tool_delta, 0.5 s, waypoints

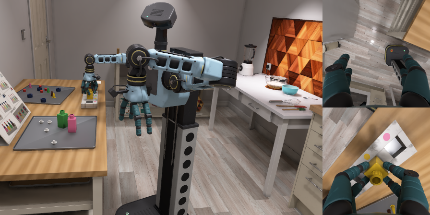R -439 557 1786, -1 100 0, -54 0 -84, 28, tips 19 -22 130, 19 22 130, -19 23 131, -19 -23 130. L -61 359 841, 0 100 0, -52 0 85, 112, tips 19 66 131, 19 -66 131, -19 -66 131, -19 66 131. Base. Camera 1482, 2 33 94, 100 -7 0

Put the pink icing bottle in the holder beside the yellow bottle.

R529542452500500500518t500491501i500509501m500508501r500492501 L500500500500500500500
